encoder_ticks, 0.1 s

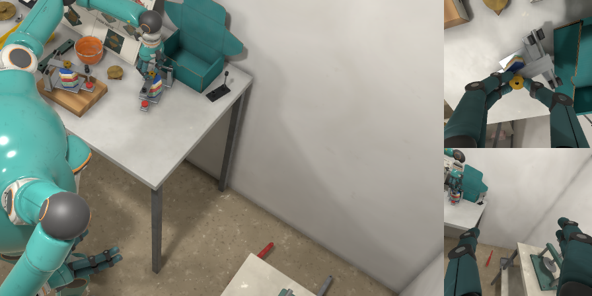R joints 168 65 74 144 -132 -115 -131, 155 -370 347, 90 42 -9, 40 -76 52, 126, tips 0 -75 146, 12 74 147, -12 74 147. L joints 76 78 -61 105 -87 87 66, 457 319 117, 1 -1 -100, 92 39 1, 15, tips 0 17 145, 12 -15 146, -12 -16 146. Torso joints 474. Base. Camera 143 -971 1629, 25 51 -83, 95 -30 10
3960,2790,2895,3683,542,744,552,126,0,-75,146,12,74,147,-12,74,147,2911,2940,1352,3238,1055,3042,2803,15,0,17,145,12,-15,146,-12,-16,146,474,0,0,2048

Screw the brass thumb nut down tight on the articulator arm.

3961,2790,2894,3683,541,743,552,126,0,-75,146,12,74,147,-12,74,147,2906,2932,1359,3231,1053,3053,2460,0,0,-4,136,12,1,140,-12,0,140,474,0,0,2048
